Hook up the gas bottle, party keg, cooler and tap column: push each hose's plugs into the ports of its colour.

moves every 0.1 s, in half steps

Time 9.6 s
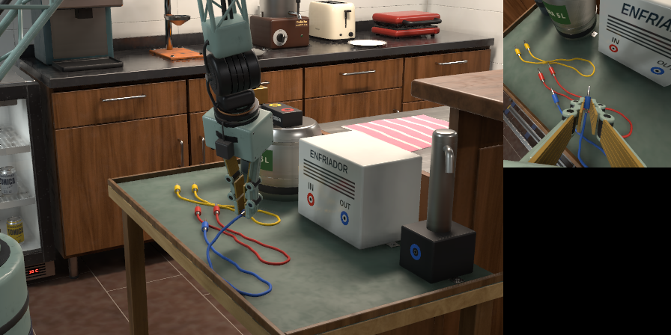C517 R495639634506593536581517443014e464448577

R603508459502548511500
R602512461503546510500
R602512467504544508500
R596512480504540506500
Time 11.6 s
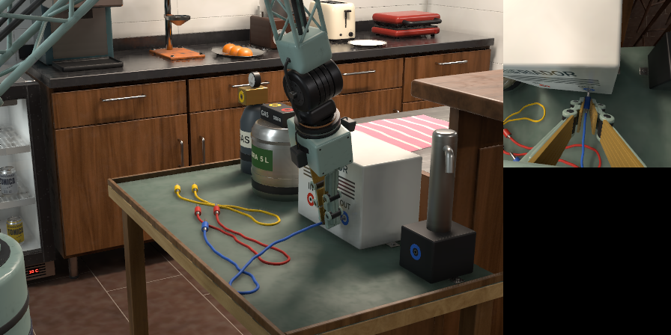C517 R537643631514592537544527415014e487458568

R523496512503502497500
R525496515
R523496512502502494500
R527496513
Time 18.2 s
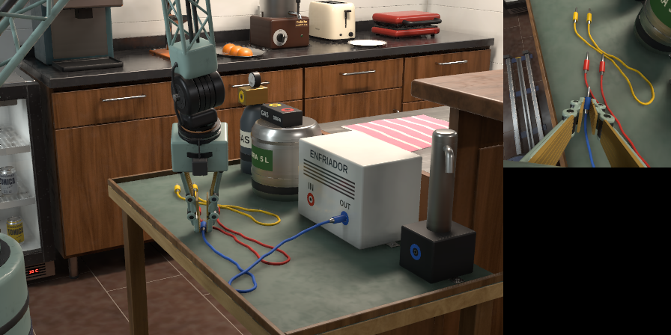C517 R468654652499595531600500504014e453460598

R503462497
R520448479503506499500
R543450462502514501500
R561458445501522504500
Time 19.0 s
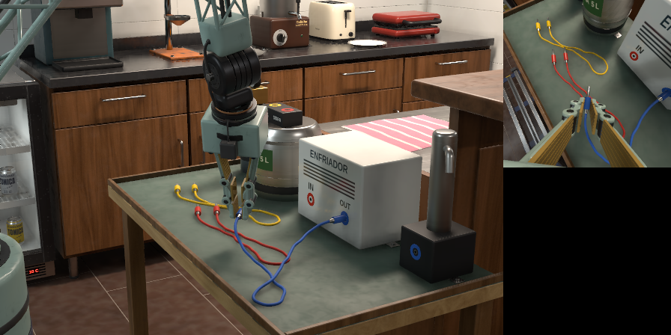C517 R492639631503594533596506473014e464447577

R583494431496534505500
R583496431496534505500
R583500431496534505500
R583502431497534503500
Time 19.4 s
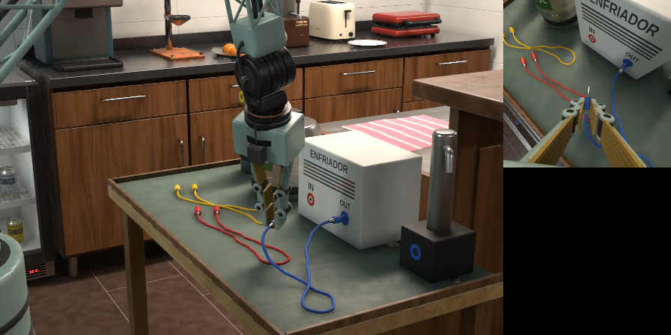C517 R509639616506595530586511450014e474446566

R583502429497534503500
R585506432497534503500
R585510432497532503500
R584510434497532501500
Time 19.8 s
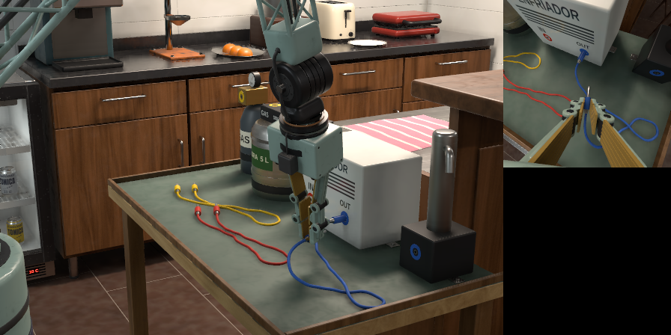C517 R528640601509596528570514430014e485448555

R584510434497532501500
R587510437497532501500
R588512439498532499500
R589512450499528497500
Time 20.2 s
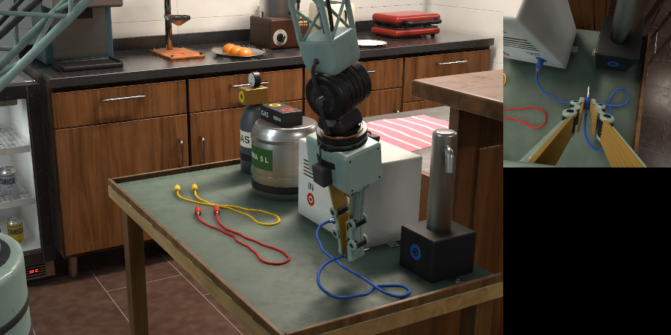C517 R546643586513596525552515416014e495452546

R586508466499522496500
R570504486500514494500
R551500505501508492500
R535496514
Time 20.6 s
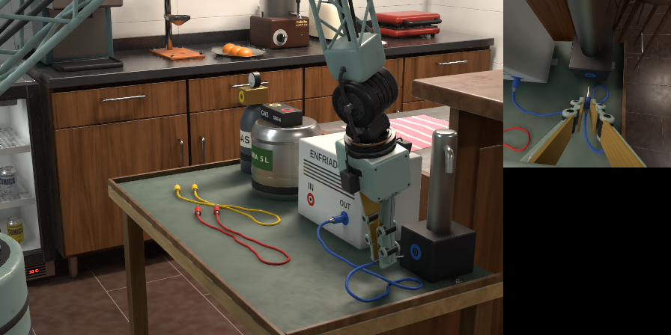C517 R559645584518595524544514411014e501456542

R523496514501500496500
R512496508
hold
R501498503501500498500
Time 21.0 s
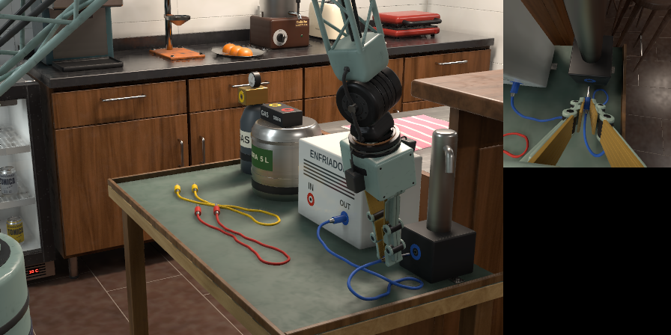C517 R562644585519595525544514411014e501457542

hold
R500500500
hold
R502500501
R508500503
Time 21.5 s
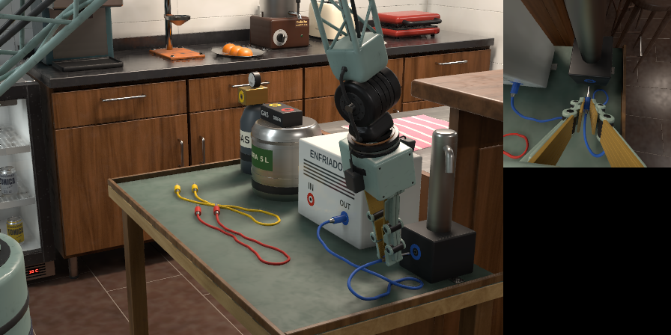C517 R562644585519595525544514411014e501456542

R515500505
R519500506500498500500
R520500509
R523498512
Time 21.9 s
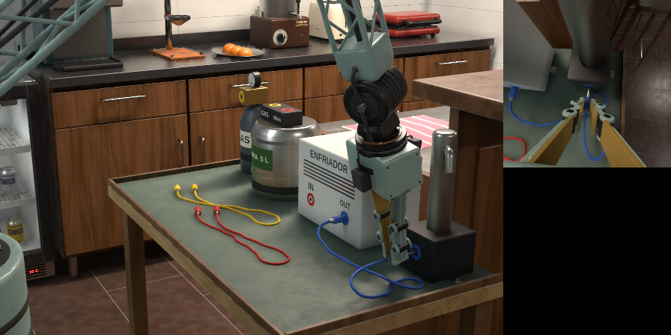C517 R565644587519595525545514412014e503458543

R521500512501500498500
R525500513501502496500
R525498513
R531496515502502494500
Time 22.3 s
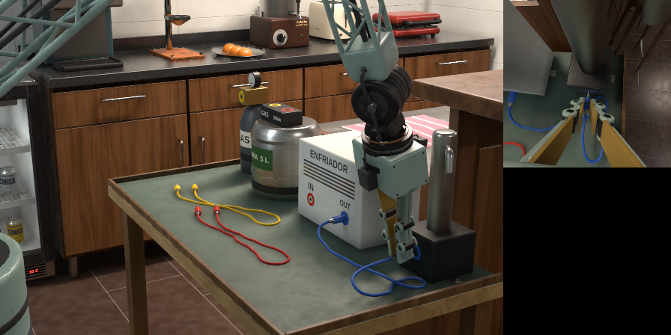C517 R568644588519595525545514412014e504459543

R528496512
R531496515
R531496515502502494500
hold
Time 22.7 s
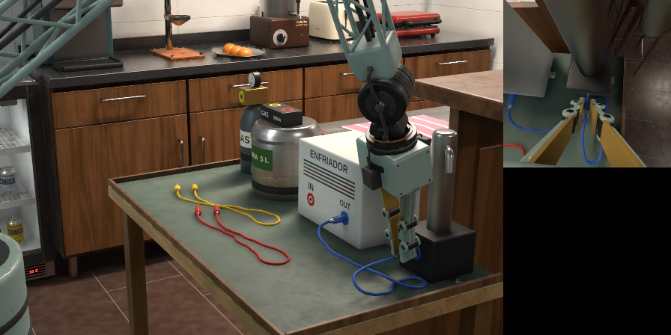C517 R569644589518595525545515412014e504460543

hold
hold
hold
R531494515
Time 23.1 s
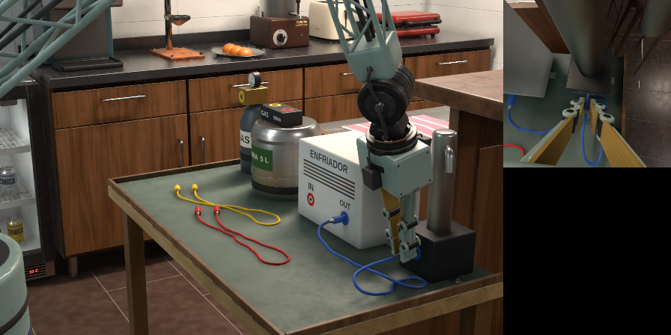C517 R569644589518595525545515412014e504460543

hold
hold
R531494515503502491500
hold
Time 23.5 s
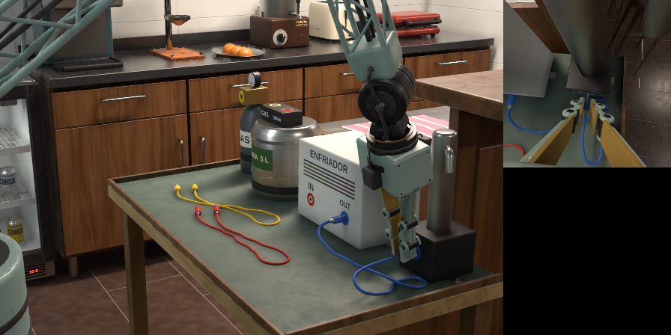C517 R569644589518595525545515412014e504460543

hold
hold
R514496507501502496500
R502500501500502500511
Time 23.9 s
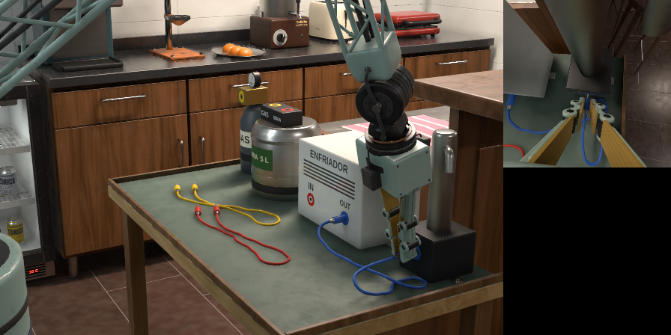C517 R569644589519595525545514412014e504460543

R500502500
R498502499
hold
R496498499
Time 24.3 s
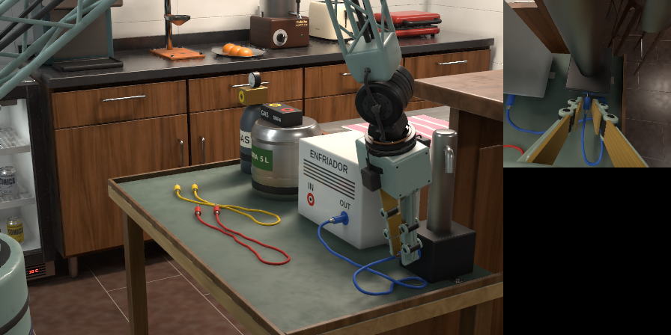C517 R569644589519595525545515412025e504460543

R482502490498500499500
R464506481
R460506482500500500500
R476504490
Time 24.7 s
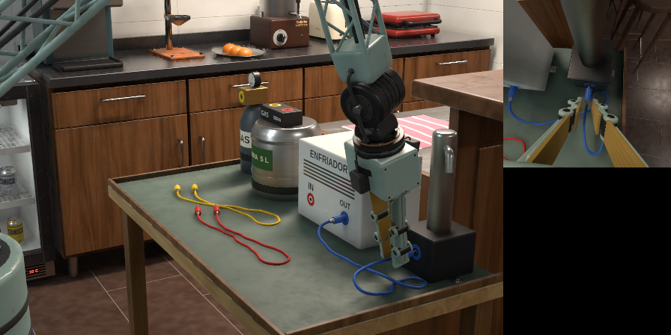C517 R563645586520595525545514412025e502458543

hold
hold
hold
hold
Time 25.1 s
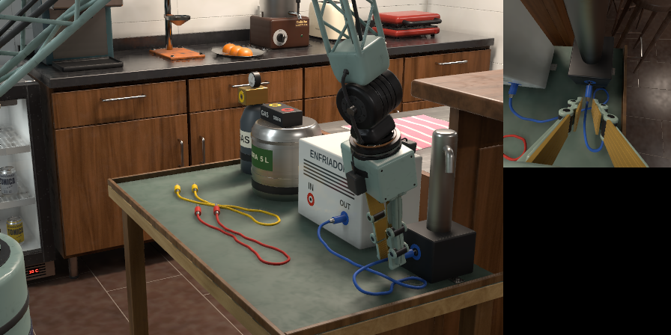C517 R563645586519595525545514412025e502458543

R498500499500500500475
hold
R500500500
hold
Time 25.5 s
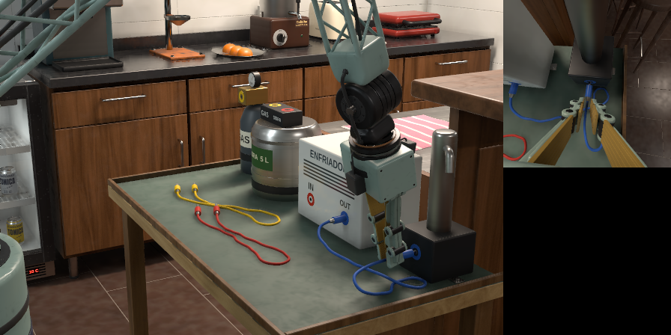C517 R562645586519595525545514412010e502458543

hold
hold
R502500501
R511498504501500498500
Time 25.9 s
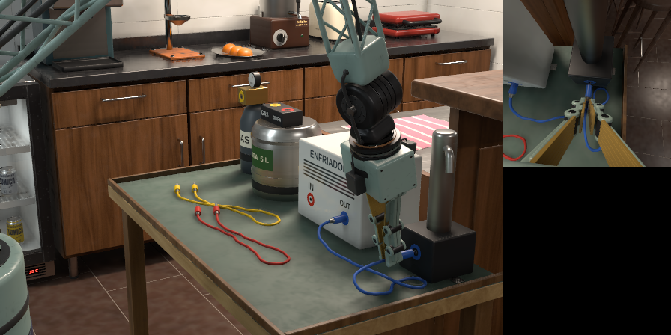C517 R562645586519595525545514412008e502458543

R518498508501500496500
R525496513502500494500
R533496515502502494500
R538494519
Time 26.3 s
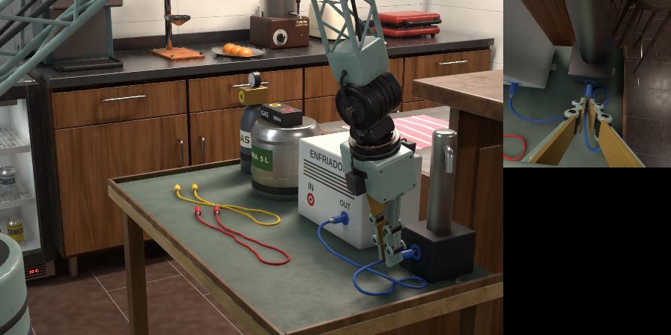C517 R562645586520595525545514412008e502458543

R542494521504502493500
R537496517
R538494519
R538496519
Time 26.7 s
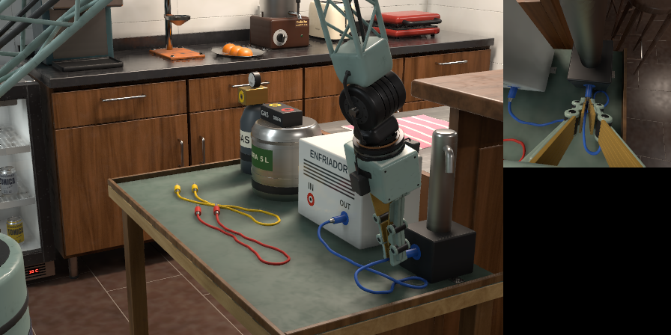C517 R565645587520594526545515412008e503459543

R540494520
R542496521
hold
hold
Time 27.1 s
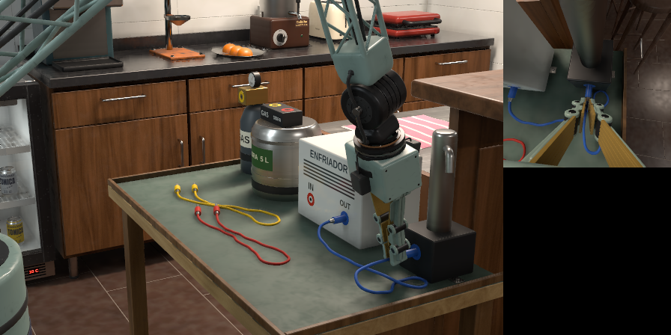C517 R565645587520595526545515412008e503459543

R540496520
R532496517502500494500
R523496512501500496500
R516498508501502498500
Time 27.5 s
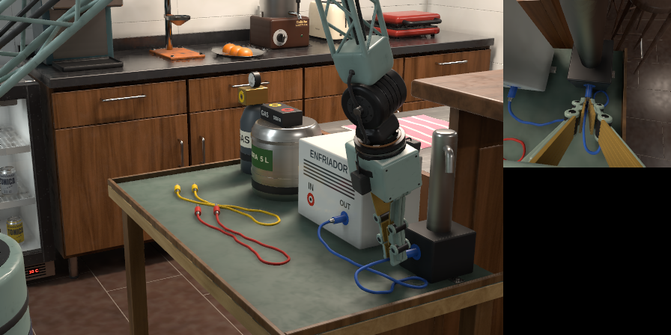C517 R565645587519595525545514412008e503459543

R509500505500502500500
R502500501
R498500499500500500500
R496500499
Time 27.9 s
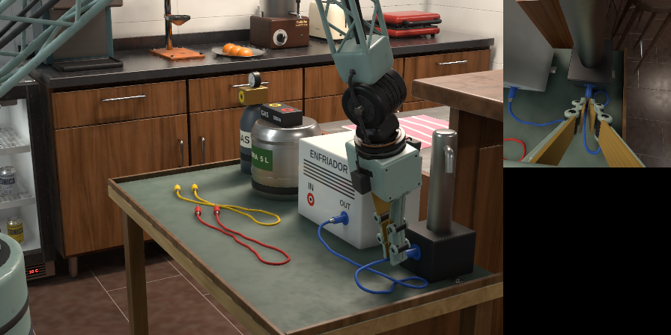C517 R565645587519595525545514412008e503458543

R496502499500500500520
R498502499500500500500
R500500500
hold
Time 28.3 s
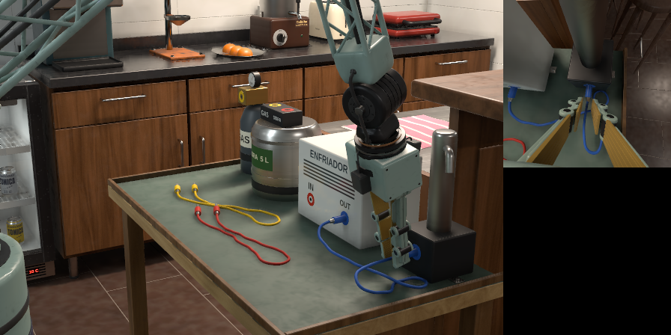C517 R565645587519595525545514412028e503458543

hold
R500502500
hold
hold
hold
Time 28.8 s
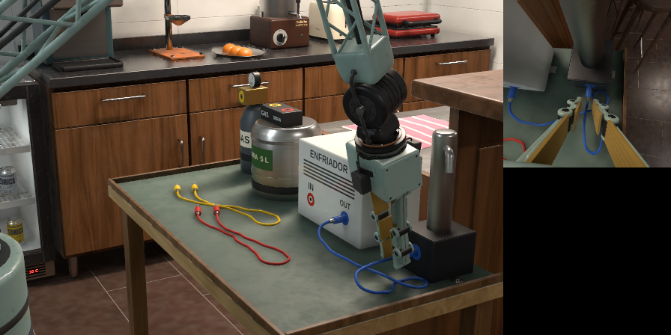C517 R565645587519595525545514412028e503459543

R495484496
R489466496501500498500
R466456514501494498500
R443460537501488498500
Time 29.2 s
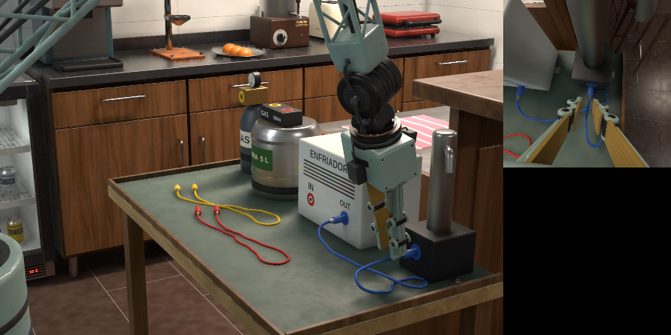C517 R562639587520595526546514413028e498453542

R426474557498480499500
R420486568498472499500
R417500575500468500500
R418500578500466500500
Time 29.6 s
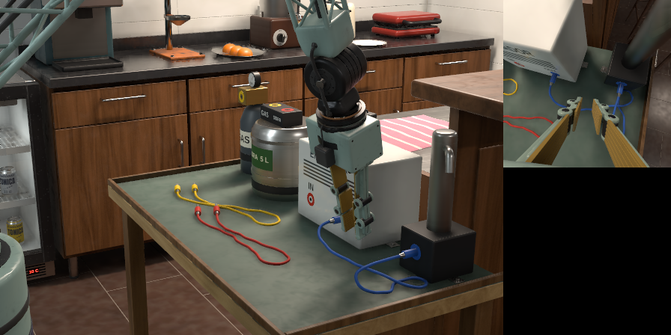C517 R545635602516595528562512423028e489449551

R420500578500466500500
R420504578503466499500
R421504577503466499500
R423502577503468499500
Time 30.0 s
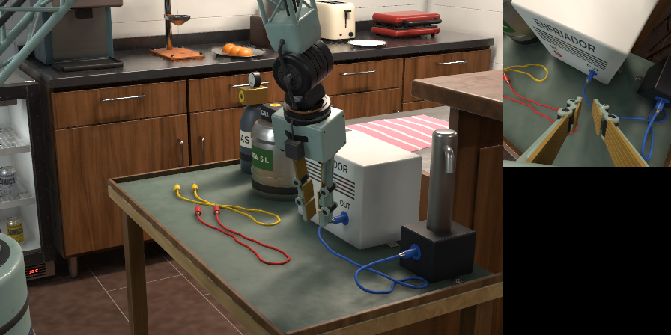C517 R527636618511594531580510440028e480448562

R422502579505466498500
R421502577505466498500
R423502577505468498500
R422502579506468496500
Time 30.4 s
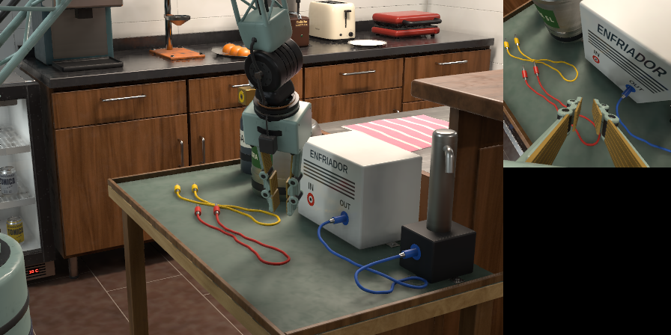C517 R510636635506594534592508461028e472449572

R423502577506466496500
R420500578506466496500
R422502579506468496500
R420504578508468494500
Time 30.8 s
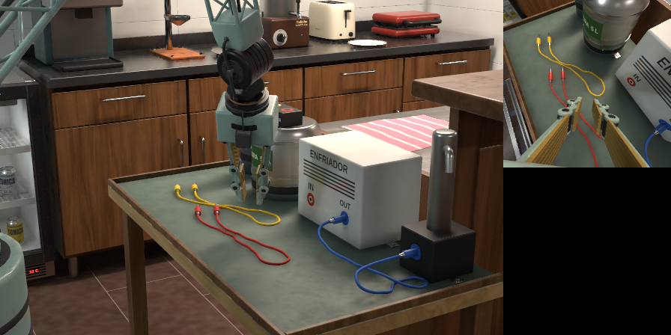C517 R493637652502593538599504485028e462451582

R423508577508468494500
R428512575508470496500
R441518567505478498500
R458524553504486499500
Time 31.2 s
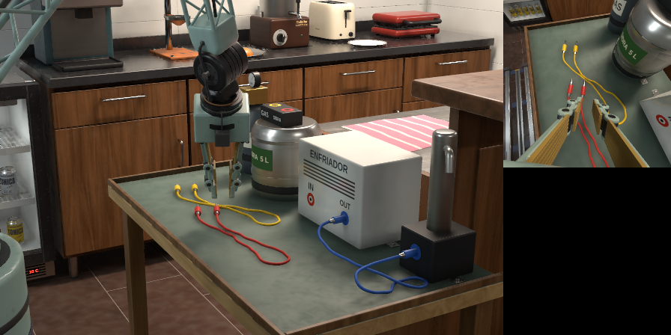C517 R477639668498591541600500506028e454455593

R478526535504492501500
R495522520
hold
R499502502
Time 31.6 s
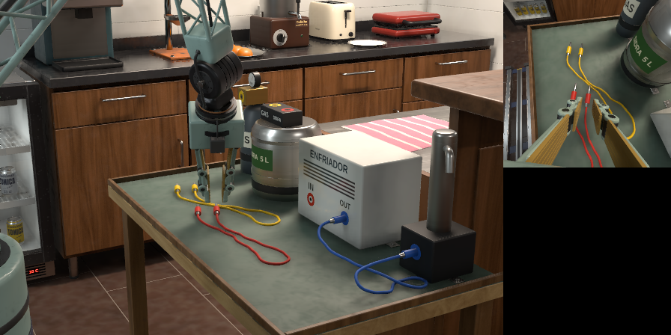C517 R474644673496591541600500510028e453459597

R500500500
hold
R502502501
R501508503
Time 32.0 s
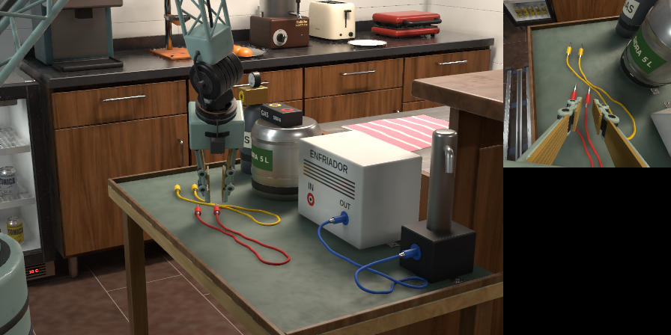C517 R474644674496591542600500510028e454459597

R502520507500502500500
R500530513
R500534517500504500500
R501532515
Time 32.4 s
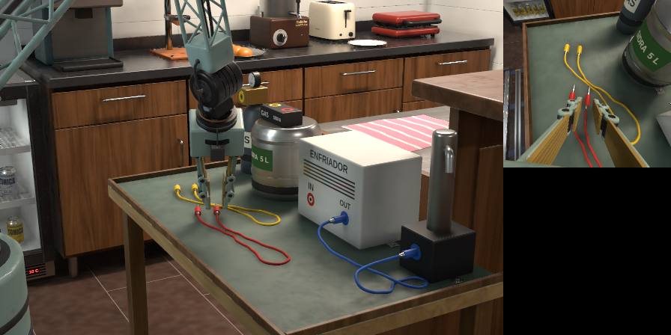C517 R474650676496591542600501508028e455464601

R500526513
R499516508501500498500
R500510506
hold
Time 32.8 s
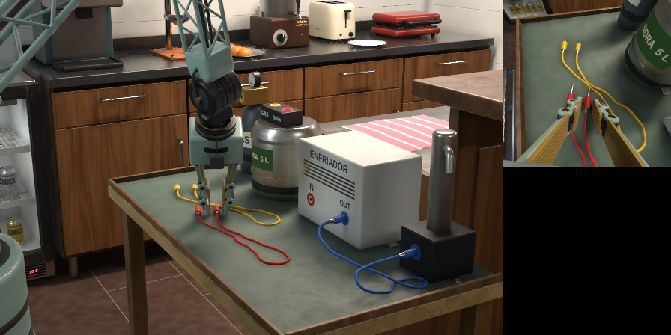C517 R474654678497591542600500508028e455468604

hold
hold
R500500500500500500472
hold
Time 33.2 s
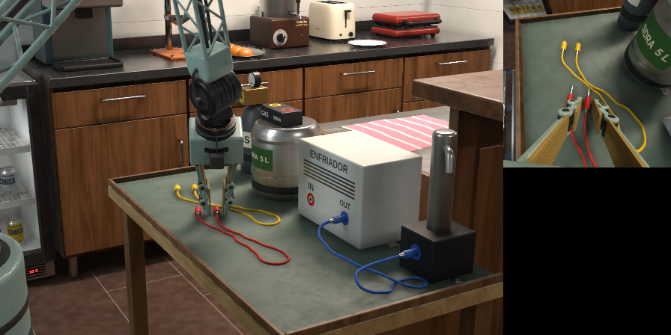C517 R474654678497591542600500508023e455468604

hold
hold
hold
hold
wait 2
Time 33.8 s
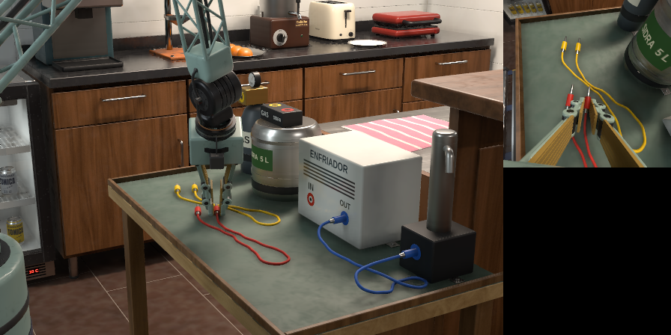C517 R474654678497591542600500508014e455468604

R500484500
R501466498502504501500
R508448490504516506500
R519444481509530511500
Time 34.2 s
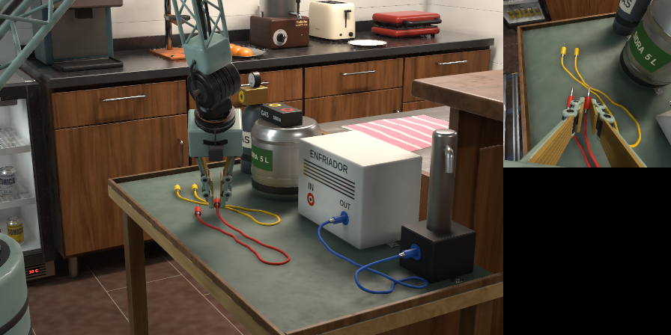C517 R475648677498590543600501502014e454463600

R536450470509542516500
R547464461508548520500
R555480457506548521500
R558490454506548521500
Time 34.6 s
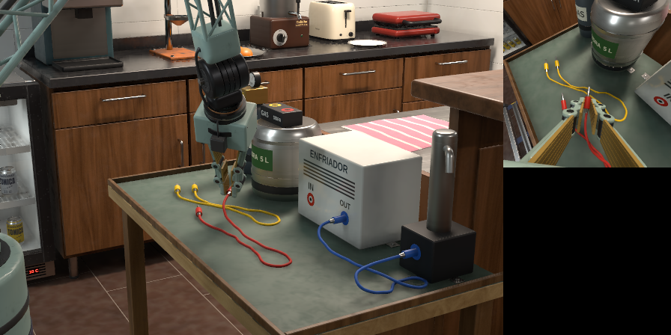C517 R484639669502587549594516469014e458456591

R559498452504550518500
R559506452504550518500
R559512457505550516500
R562518460505550516500
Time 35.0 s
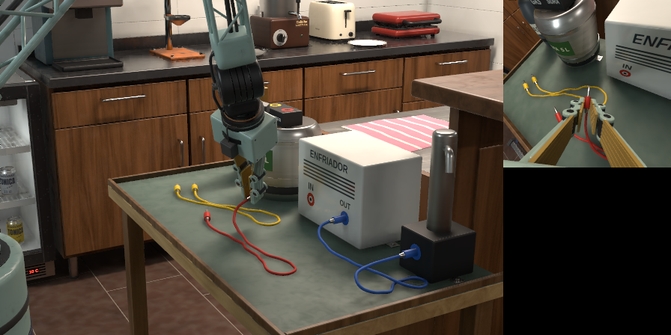C517 R497640659508586551572531438014e466456585

R565518471507550515500
R568514487508546513500
R558508503506534506500
R543502510504520501500
